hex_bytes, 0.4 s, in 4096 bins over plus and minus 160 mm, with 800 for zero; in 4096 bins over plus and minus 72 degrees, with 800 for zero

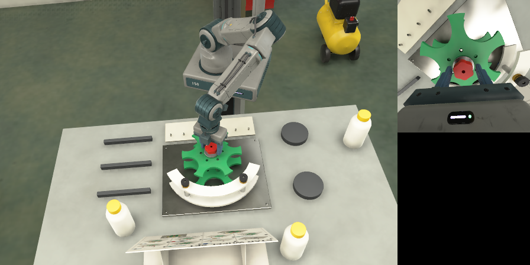R -27 1130 801, 0 100 -1, 87 0 -49, 57. Base. Camera 1259, -5 79 61, 100 7 0

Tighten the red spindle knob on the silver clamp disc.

8008007FC7FD8085757C7800800800
